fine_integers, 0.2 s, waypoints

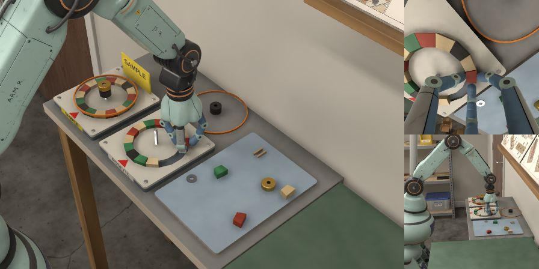R 471 50 34, 2 -2 -100, 31 -95 3, 20, tips 0 -21 146, 17 10 146, -11 7 144. Base. Camera -82 -757 1002, 43 58 -69, 80 -60 -1
47113,4987,3426,30771,4939,268,2016,0,-2095,14605,1737,1048,14630,-1119,663,14369,0,0,0

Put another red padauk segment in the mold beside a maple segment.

47069,4996,3429,30764,4938,267,2567,0,-2271,14562,1887,1141,14592,-1530,884,14422,2,2,0
